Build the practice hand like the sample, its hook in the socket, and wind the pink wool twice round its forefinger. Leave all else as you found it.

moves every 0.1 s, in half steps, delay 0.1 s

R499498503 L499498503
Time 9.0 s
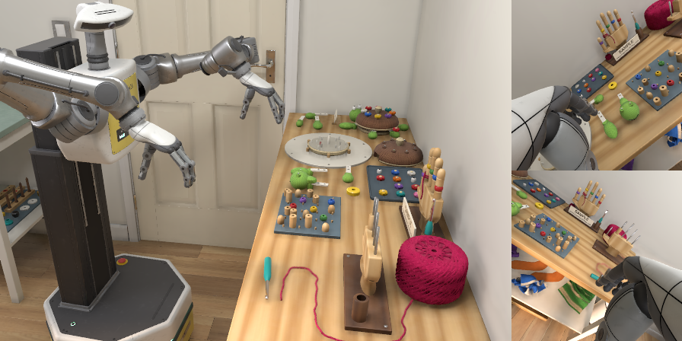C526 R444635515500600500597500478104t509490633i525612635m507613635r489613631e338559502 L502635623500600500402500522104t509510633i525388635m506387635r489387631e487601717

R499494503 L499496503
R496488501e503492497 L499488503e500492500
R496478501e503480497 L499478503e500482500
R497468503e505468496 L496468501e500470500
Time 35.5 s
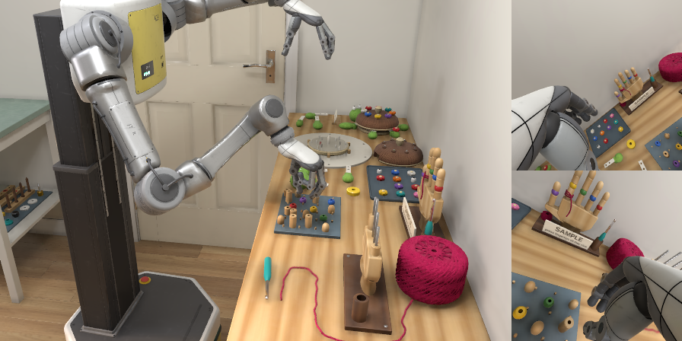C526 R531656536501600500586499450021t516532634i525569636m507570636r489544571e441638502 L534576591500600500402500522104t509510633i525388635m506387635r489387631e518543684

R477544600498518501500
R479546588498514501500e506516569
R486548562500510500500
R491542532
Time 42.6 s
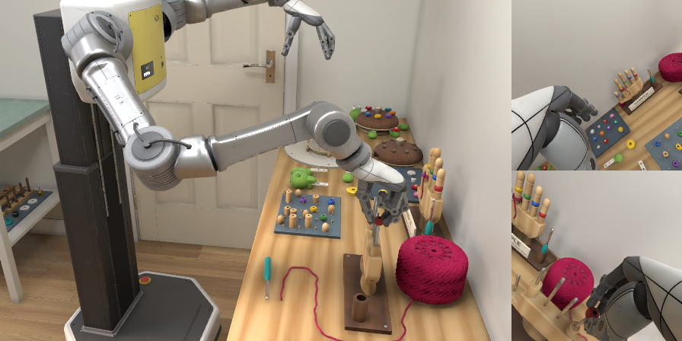C526 R560632460503600501600497502011t516537634i526565635m507564635r489546561e448601466 L534576591500600500402500522104t509510633i525388635m506387635r489387631e518543685

R497506503t498513496i498491497
R499504503t498513496
R499504503t498513496
R498504501t498513496
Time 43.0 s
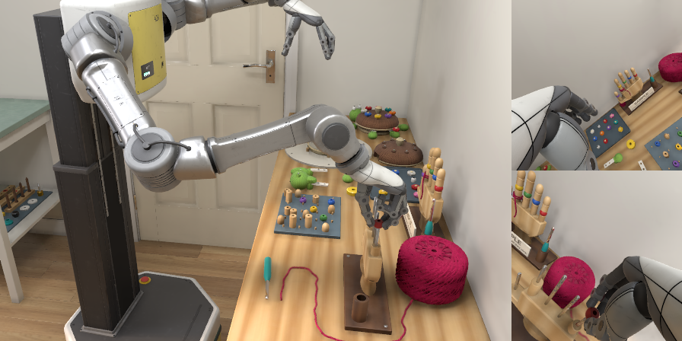C526 R560634460502600501600498502012t516537634i525565635m507564635r489546561e448602467 L534576591500600500402500522104t509510633i525388635m506387635r489387631e518543685

R496502501t498513496
Rt498513496
Rt498513496
Rt498513496
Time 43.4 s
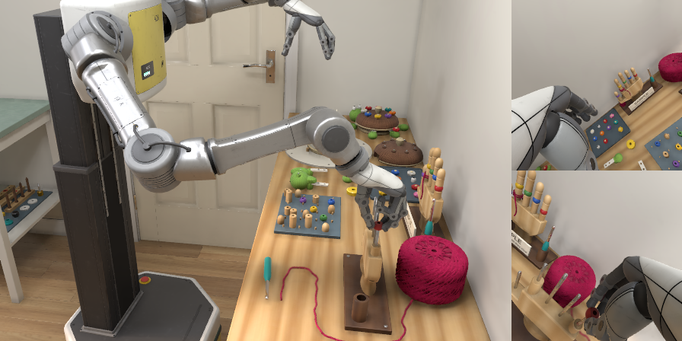C526 R560634460502600501600498502012t516537634i525565635m507564635r489546561e448602467 L534576591500600500402500522104t509510633i525388635m506387635r489387631e518543685

Rt498513496
Rt498513496
R496498501t498513496
Rt498513496
R496496501t498513496
Rt498513496
Rt497513496
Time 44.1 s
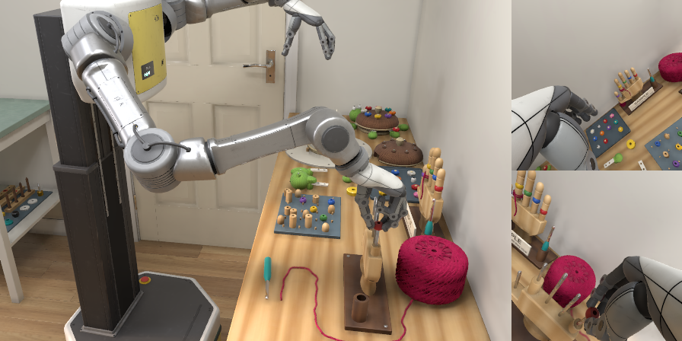C526 R560634460503600501600497502012t516537634i525565635m507564635r489546561e448602467 L534576591500600500402500522104t509510633i525388635m506387635r489387631e518543685

R496498501t497513496
R496510501t497513496
R496530501t497513496m500495498
R496542501t497513496
R496544501t497512496
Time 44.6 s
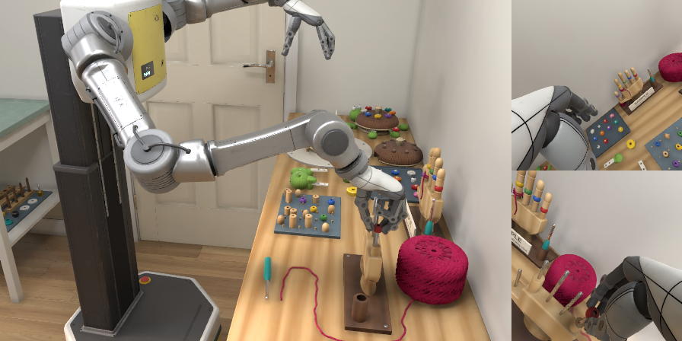C526 R560637460503600501600497502011t516537634i525565635m507564635r489546561e447603467 L533576591500600500402500522104t509510633i525388635m506387635r489387631e518543685

R496532501t499505498i499496498m500498499
R496516501t500499500i500499500m500499500
R496504501i500501500m500501500
Rt500499500
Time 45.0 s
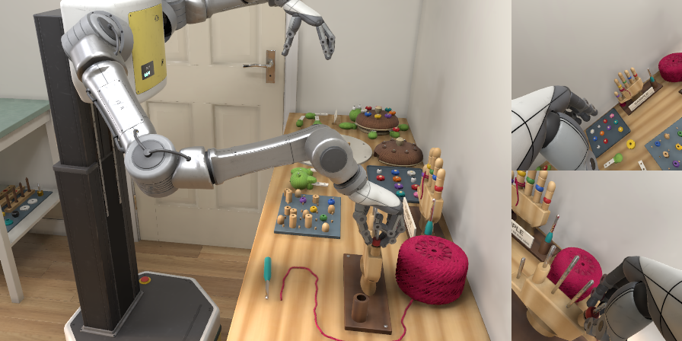C526 R560644460503600501600497502013t516536634i526566635m507565635r489546561e447606469 L534576591500600500402500522104t509510633i525388635m506387635r489387631e518543685

Rt500499500m500501500
Rt500498500i499501500m500501500
R499498503t500498500i499502500m500503500
hold
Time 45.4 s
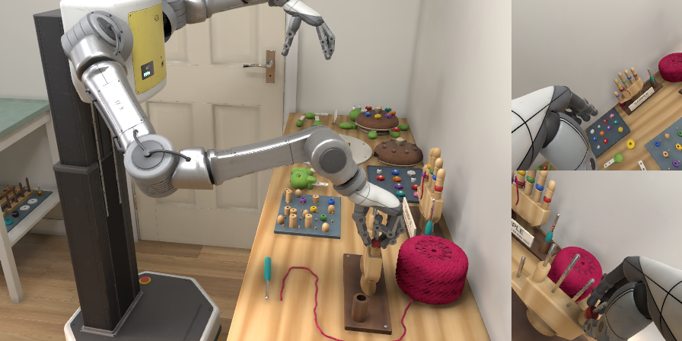C526 R560644460502600501600498502016t516535634i526568636m507567636r489546561e447606469 L534576591500600500402500522104t509510633i525388635m506387635r489387631e518543685

R497478503i500501499m500502499
R497452503t500499500r500499503
R491426504500498500500i501500500r500499506
R477410507500494500500r500499506
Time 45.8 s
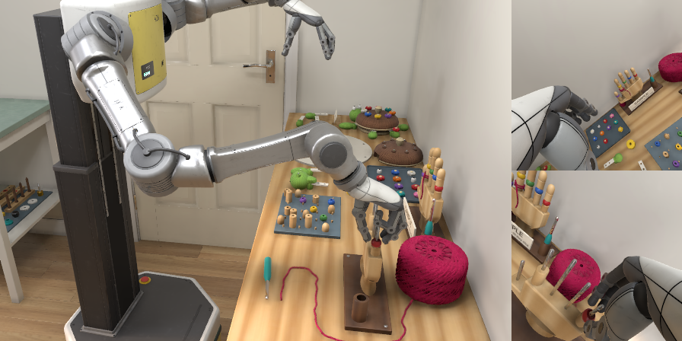C526 R560640460503600501600497502020t516533634i525570635m507569635r489546561e447605468 L534576591500600500402500522104t509510633i525388635m506387635r489387631e518543685

R455428522500486500500t500499500r500499506
R433470544501476502500m500500501r500498505
R440506571501472502500
R464526594501470502500
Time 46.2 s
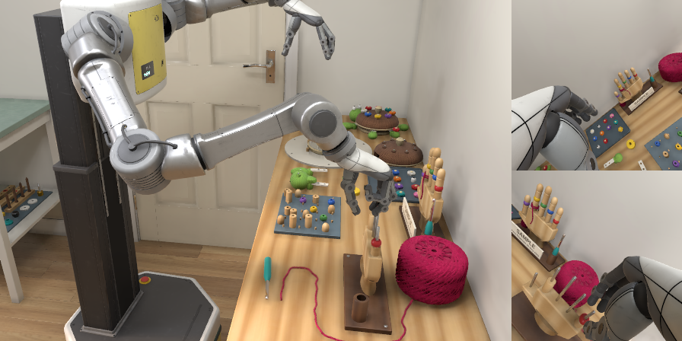C526 R551628464503600500599497511021t516532634i526570635m507570635r489544569e441601462 L534576591500600500402500522104t509510633i525388635m506387635r489387631e518543685

R485536607501470502500r500500501
R494538610501472502500
R496536609501474502500
R494536610501474502500
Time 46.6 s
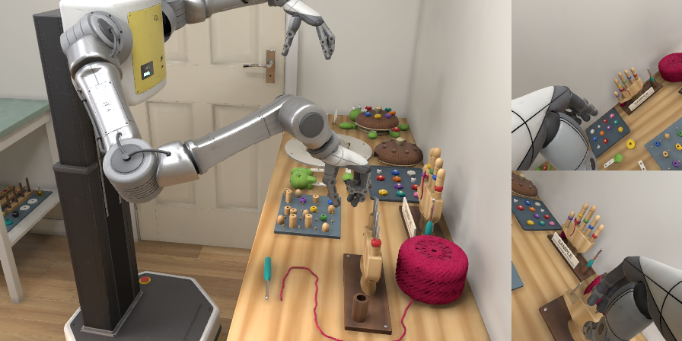C526 R547634484502600500595498532021t516532634i526570635m507570636r489543571e438607465 L534576591500600500402500522104t509510633i525388635m506387635r489387631e518543685

R494534608500472500500
R494534608500472500500
R495536607500474500500
R495536607500474500500
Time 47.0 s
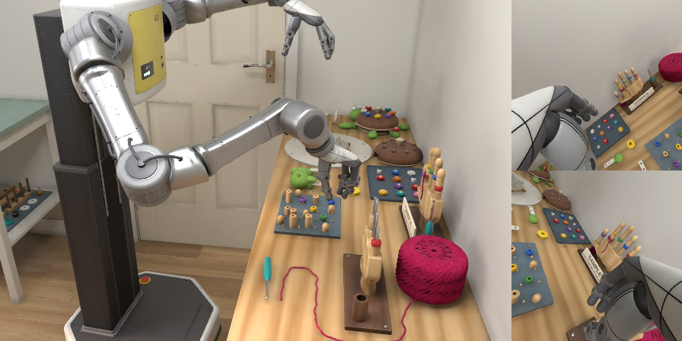C526 R545642507501600500587499549021t516532634i526570635m507570636r489543571e442613471 L533576591500600500402500522104t509510633i525388635m506387635r489387631e518543684

R495534605501474502500
R495534607501472502500
R494536608500474500500
R493536606500474500500
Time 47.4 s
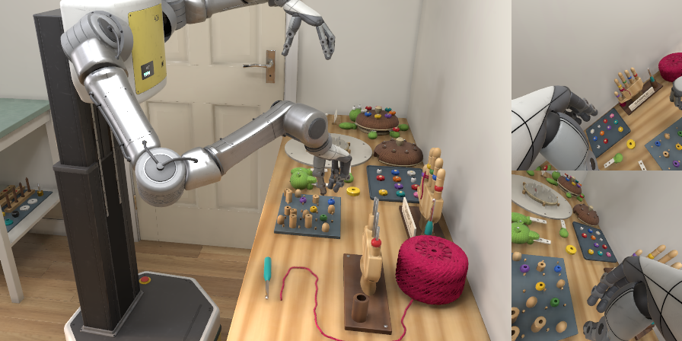C526 R545650529500600500576500565021t516532634i526570635m507570636r489543571e448617479 L534576591500600500402500522104t509510633i525388635m506387635r489387631e518543684

R495534605500474500500
R495534607500474500500
R495538605500474500500
R495540601502474499500
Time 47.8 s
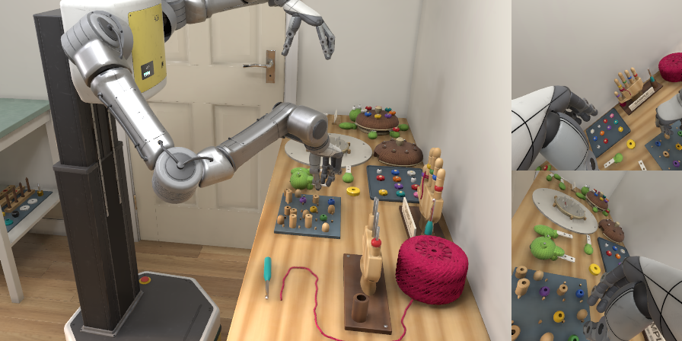C526 R544658552500600499562501579021t516532634i526570635m507570636r489543571e455621489 L534576591500600500402500522104t509510633i525388635m506387635r489387631e518543684

R495542579502480499500
R495546552500486500500
R497532525
R497512508
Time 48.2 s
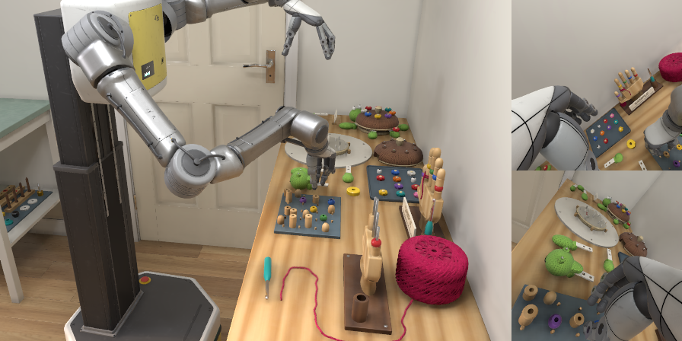C526 R543667569499600499549501587021t516532634i526570635m507570636r489543571e460624499 L534576591500600500402500522104t509510633i525388635m506387635r489387631e518543684

hold
R497498499
hold
hold
hold
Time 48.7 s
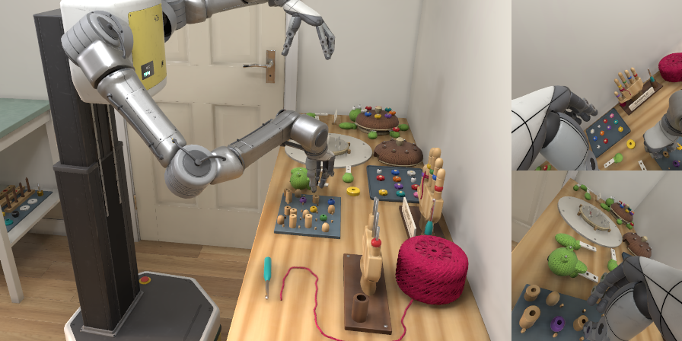C526 R543669570500600500549501587021t516532634i526570635m507570636r489543571e460624500 L534576591500600500402500522104t509510633i525388635m506387635r489387631e518543685

R499498496
hold
hold
hold
R496516501
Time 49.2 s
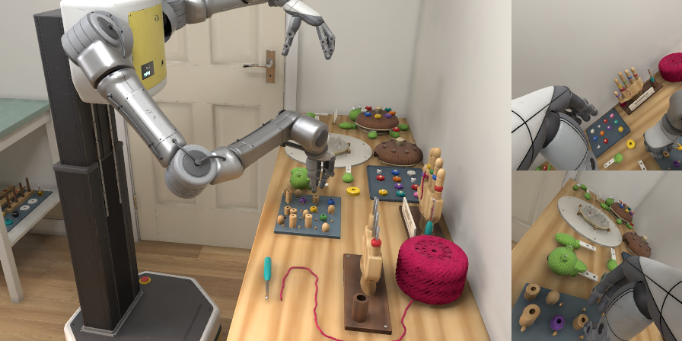C526 R543669569500600500549501587021t516532634i526570635m507570636r489543571e459624500 L534576591500600500402500522104t509510633i525388635m506387635r489387631e518543685

R496534501
R496540501
R497536499
R497522499
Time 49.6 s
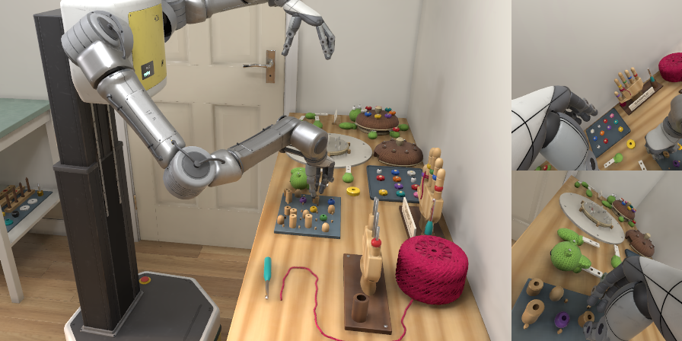C526 R543675570499600500549501587021t516532634i526570635m507570636r489543571e458626502 L534576591500600500402500522104t509510633i525388635m506387635r489387631e518543685

R497510499i500498500m500498500
R498502501t500503501i500495500m500494500
R498500501i500495500
R498500501t501504501i500494500m500494500
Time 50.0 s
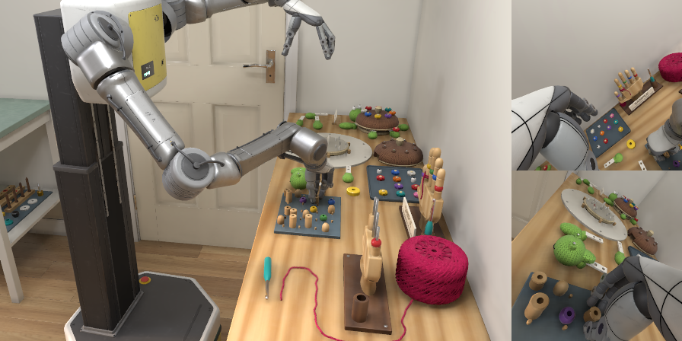C526 R543679569499600500549501587018t516533634i526568636m507567636r489543571e458627502 L534576591500600500402500522104t509510633i525388635m506387635r489387631e518543685

Ri500494500m500499500
Rt500503499i500498499m500498499
Rt501509497i499498498m500497498r500500499
R497496499t501513496i498496498m500494497r500500497
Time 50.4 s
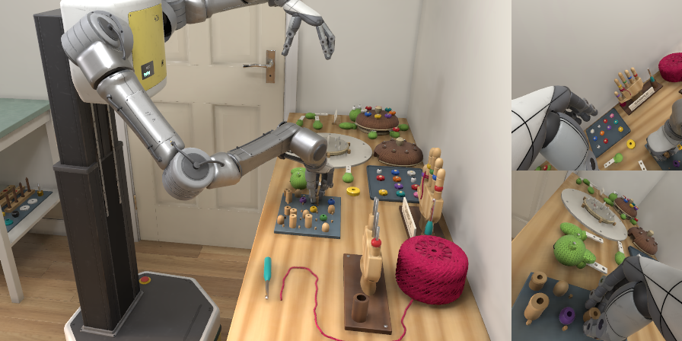C526 R543679570500600500549501587013t516534635i526563636m507564636r489543571e458627502 L534576591500600500402500522104t509510633i525388635m506387635r489387631e518543685

R497486499t501512497
R499472498t501511497i499494498r500500497
R499446498t501511497i499493498r500500497
R498426490500502500500t501511497r500500497
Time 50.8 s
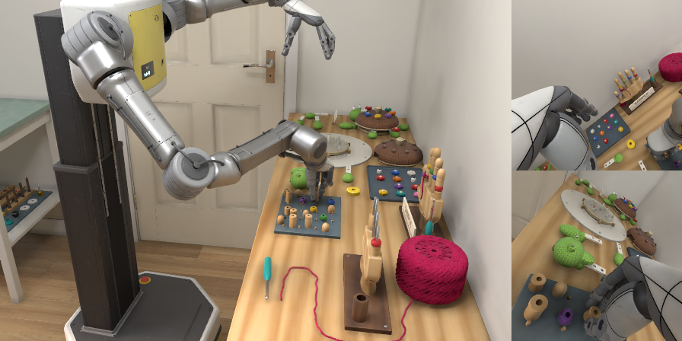C526 R543676569500600500549500587011t516536634i526564636m507563635r489543568e458627502 L534576591500600500402500522104t509510633i525388635m506387635r489387631e518543685

R500424461500510500500t501512496r500500497
R500434431500518500500t501513496i498493498m499494498r500501497
R500446409500522500500t501515495i498492497m499493497r500501497
R501456400502524499500t501514496r500501497
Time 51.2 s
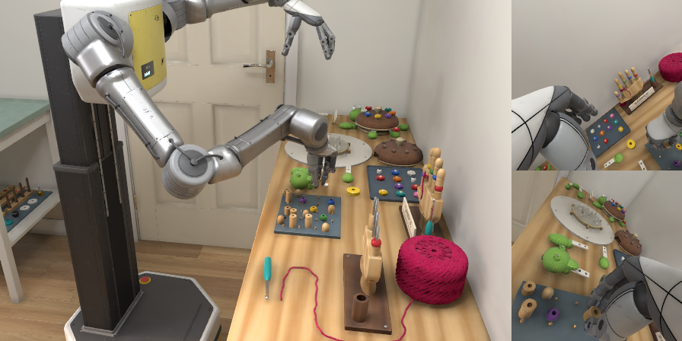C526 R543662562500600499555500584011t516536634i526564636m507563635r489544564e458622494 L534576591500600500402500522104t509510633i525388635m506387635r489387631e518543685

R500462397502526499500t501514496r500501498
R500462399500526500500t501514495r500501498
R500462399500526500500t501514496r500501499
R503462400500526500500t500514496r500502499
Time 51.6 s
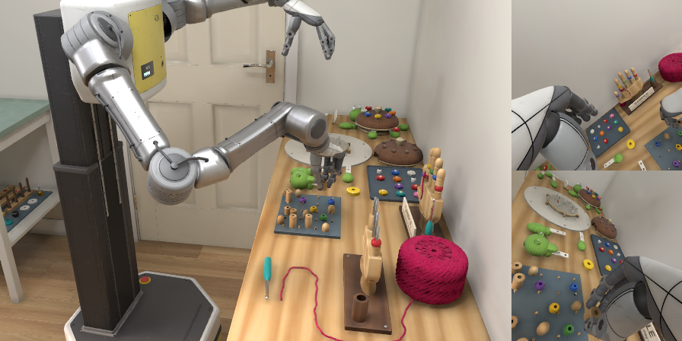C526 R544653541501600500569499572010t516536634i525564635m506562635r489545561e451619483 L534576591500600500402500522104t509510633i525388635m506387635r489387631e518543685

R503462400500524500500t500514496
R500462399498524501500t500514496
R500462399498526501500t500514496m500494498
R501462400500526500500t500514496
